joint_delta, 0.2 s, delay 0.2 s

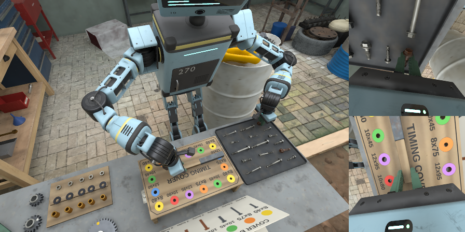R joints 95 51 -83 91 99 -72 127, 526 -239 135, 1 39 -92, 100 -1 1, 21. L joints 61 57 -64 117 -124 94 -37, 384 317 20, -1 16 -99, -100 2 2, 11. Torso joints 463. Base. Camera 806 -358 838, -61 20 -77, 34 94 -2

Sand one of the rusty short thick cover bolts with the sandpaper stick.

R500500500500499500501480 L509505506513510512502489 B500500500
